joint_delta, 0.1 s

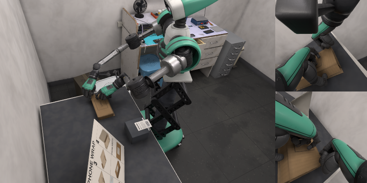R joints 61 -3 -81 35 117 -33 -66, 554 154 29, 6 30 -95, 33 89 30, 0, tips 21 44 80, 17 53 126, 6 43 75, -10 41 66, -22 38 59. L joints 73 36 -116 106 10 -85 126, 471 152 28, 28 9 -95, -84 -45 -29, 39, tips 15 -9 115, 15 -83 115, 6 -43 74, -10 -40 66, -22 -39 59. Torso joints 347. Base. Camera 337 1066 995, -8 -72 -69, -100 3 9

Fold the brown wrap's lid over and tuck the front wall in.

R499504499506499500502500t500500500i501490497m500500500r500500500l501500500 L499500500494503508498499t500498499i500498502m500500500r500500500l500500499 B500500500
